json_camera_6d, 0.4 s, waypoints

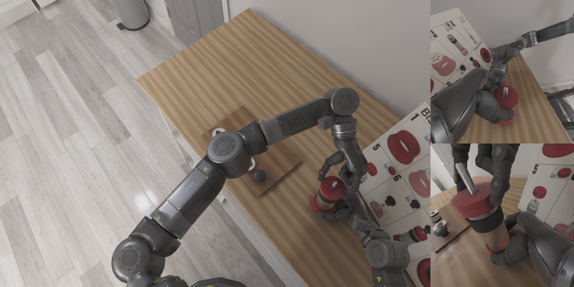R 328 174 917, -59 3 81, 46 -81 37, 58, tips 16 9 125, 24 80 125, 7 84 125, -10 43 56, -22 41 51. L 311 111 810, -30 77 56, -70 -58 42, 37, tips 16 -12 124, 16 -82 125, 6 -45 63, -10 -43 56, -22 -41 51. Base. Camera 1804, -13 -48 -87
{"right": {"position": [0.328, 0.174, 0.917], "rotation": [-0.664, -0.590, -0.460, 0.462, -0.807, 0.368], "gripper": 0.058, "thumb": [0.016, 0.009, 0.125], "index": [0.024, 0.080, 0.125], "middle": [0.007, 0.084, 0.125], "ring": [-0.010, 0.043, 0.056], "little": [-0.022, 0.041, 0.051]}, "left": {"position": [0.311, 0.111, 0.810], "rotation": [-0.651, 0.261, -0.712, -0.696, -0.580, 0.424], "gripper": 0.037, "thumb": [0.016, -0.012, 0.124], "index": [0.016, -0.082, 0.125], "middle": [0.006, -0.045, 0.063], "ring": [-0.010, -0.043, 0.056], "little": [-0.022, -0.041, 0.051]}, "base": [0.000, 0.000, 0.000]}

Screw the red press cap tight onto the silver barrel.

{"right": {"position": [0.328, 0.175, 0.918], "rotation": [-0.662, -0.593, -0.457, 0.461, -0.804, 0.375], "gripper": 0.042, "thumb": [0.015, 0.031, 0.122], "index": [0.023, 0.070, 0.124], "middle": [0.006, 0.073, 0.124], "ring": [-0.010, 0.043, 0.055], "little": [-0.021, 0.040, 0.053]}, "left": {"position": [0.311, 0.111, 0.810], "rotation": [-0.558, 0.332, -0.760, -0.796, -0.473, 0.378], "gripper": 0.041, "thumb": [0.016, -0.008, 0.124], "index": [0.015, -0.085, 0.125], "middle": [0.006, -0.045, 0.063], "ring": [-0.010, -0.041, 0.056], "little": [-0.021, -0.040, 0.053]}, "base": [0.000, 0.000, 0.000]}
